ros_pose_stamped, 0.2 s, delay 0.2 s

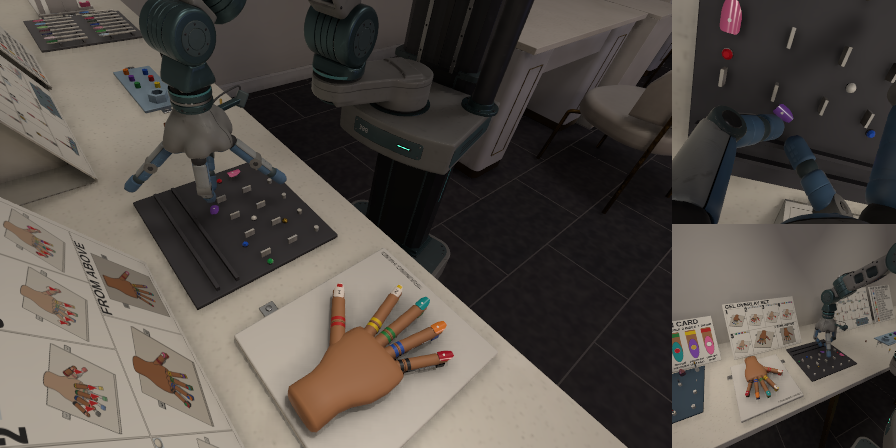R 562 -85 63, 0 1 -100, 67 74 1, 8, tips 0 -13 157, 124 0 138, 0 14 157, -124 0 138. Base. Camera 860 379 510, -60 -38 -70, -61 79 9
pose: {position: {x: 0.5616, y: -0.0845, z: 0.0629}, orientation: {x: -0.357, y: -0.934, z: -0.003, w: 0.001}}
gripper: {position: 0.0081}
thumb: {thumb_x: 0.0000, thumb_y: -0.0134, thumb_z: 0.1572}
index: {index_x: 0.1244, index_y: 0.0000, index_z: 0.1378}
middle: {middle_x: 0.0000, middle_y: 0.0137, middle_z: 0.1573}
ring: {ring_x: -0.1240, ring_y: 0.0000, ring_z: 0.1382}
base: {forward: 0.0000, left: 0.0000, turn_left: 0.000}

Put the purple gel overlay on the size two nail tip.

pose: {position: {x: 0.5611, y: -0.0844, z: 0.0589}, orientation: {x: -0.357, y: -0.934, z: 0.001, w: 0.001}}
gripper: {position: 0.0084}
thumb: {thumb_x: 0.0000, thumb_y: -0.0134, thumb_z: 0.1568}
index: {index_x: 0.1241, index_y: 0.0000, index_z: 0.1376}
middle: {middle_x: 0.0000, middle_y: 0.0136, middle_z: 0.1574}
ring: {ring_x: -0.1244, ring_y: 0.0000, ring_z: 0.1380}
